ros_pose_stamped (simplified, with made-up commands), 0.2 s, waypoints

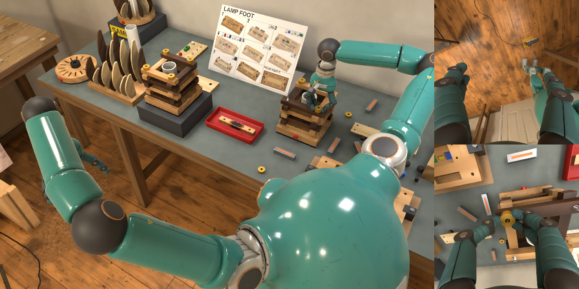R 398 -375 183, -1 0 -100, 95 30 -1, 15, tips 0 -17 145, 12 16 146, -12 15 146. L 401 457 358, 0 -1 -100, 0 -100 1, 126, tips 0 75 145, 12 -74 147, -12 -74 147. Base. Camera -316 449 1112, 60 -34 -73, -53 -84 -5
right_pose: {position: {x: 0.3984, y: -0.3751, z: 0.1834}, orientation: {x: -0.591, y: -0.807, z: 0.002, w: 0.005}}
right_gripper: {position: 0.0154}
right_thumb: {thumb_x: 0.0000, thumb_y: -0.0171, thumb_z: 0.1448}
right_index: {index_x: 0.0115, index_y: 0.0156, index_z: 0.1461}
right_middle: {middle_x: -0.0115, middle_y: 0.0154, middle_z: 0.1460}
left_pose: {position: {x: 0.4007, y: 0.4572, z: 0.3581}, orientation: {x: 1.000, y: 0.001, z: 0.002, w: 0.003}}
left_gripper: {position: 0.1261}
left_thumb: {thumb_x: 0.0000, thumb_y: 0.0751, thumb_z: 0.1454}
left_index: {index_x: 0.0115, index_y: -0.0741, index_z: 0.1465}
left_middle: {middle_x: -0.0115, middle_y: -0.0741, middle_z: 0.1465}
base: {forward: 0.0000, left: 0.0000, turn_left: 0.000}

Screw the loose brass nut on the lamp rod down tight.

right_pose: {position: {x: 0.3989, y: -0.3741, z: 0.1834}, orientation: {x: -0.771, y: -0.637, z: 0.003, w: 0.003}}
right_gripper: {position: 0.0010}
right_thumb: {thumb_x: 0.0000, thumb_y: 0.0001, thumb_z: 0.1374}
right_index: {index_x: 0.0115, index_y: 0.0020, index_z: 0.1410}
right_middle: {middle_x: -0.0115, middle_y: 0.0029, middle_z: 0.1417}
left_pose: {position: {x: 0.4009, y: 0.4574, z: 0.3583}, orientation: {x: 1.000, y: 0.001, z: 0.002, w: 0.003}}
base: {forward: -0.0001, left: 0.0001, turn_left: 0.000}
